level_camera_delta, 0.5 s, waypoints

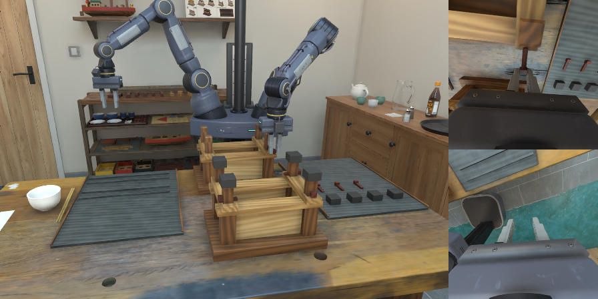R -486 281 1357, 0 100 0, -100 0 4, 40. L 180 389 1088, 0 100 0, 98 0 18, 15. Base. Camera 562, 0 34 94, 100 0 0

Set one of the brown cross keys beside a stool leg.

R500500500 L499504517499500500485 B500500500
